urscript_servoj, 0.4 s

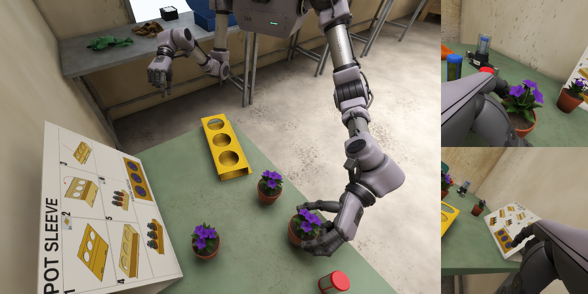R joints 11 -5 132 23 -82 -20, 523 -164 998, 44 23 -87, 77 40 50, 47, tips 15 4 124, 24 88 125, 5 43 74, -11 40 66, -27 37 59. L joints 30 36 69 68 -48 24, 676 463 922, 42 -69 -59, -88 -48 -6, 81, tips 15 1 125, 25 -94 126, 5 -96 125, -11 -40 66, -27 -37 59. Torso joints 415. Base. Camera 936 416 1445, -52 -41 -75, -58 81 -4
servoj([0.1893, -0.0876, 2.3095, 0.3939, -1.4233, -0.3404]) # right
rq_move(130) # right
set_thumb([0.015, 0.004, 0.124]) # right
set_index([0.024, 0.088, 0.125]) # right
set_middle([0.005, 0.043, 0.074]) # right
set_ring([-0.011, 0.040, 0.066]) # right
set_little([-0.027, 0.037, 0.059]) # right
servoj([0.5235, 0.6283, 1.2126, 1.1874, -0.8403, 0.4103]) # left
rq_move(40) # left
set_thumb([0.015, 0.001, 0.125]) # left
set_index([0.025, -0.094, 0.126]) # left
set_middle([0.005, -0.096, 0.125]) # left
set_ring([-0.011, -0.040, 0.066]) # left
set_little([-0.027, -0.037, 0.059]) # left
set_torso([0.415])
set_base([0.000, 0.000, 0.0000])

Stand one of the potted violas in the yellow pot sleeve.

set_index([0.024, 0.089, 0.125]) # right
servoj([0.5220, 0.6291, 1.2147, 1.1870, -0.8403, 0.4119]) # left
rq_move(67) # left
set_thumb([0.015, -0.004, 0.125]) # left
set_index([0.025, -0.088, 0.125]) # left
set_middle([0.005, -0.089, 0.125]) # left
set_little([-0.027, -0.038, 0.060]) # left
set_base([0.000, 0.000, 0.0002])
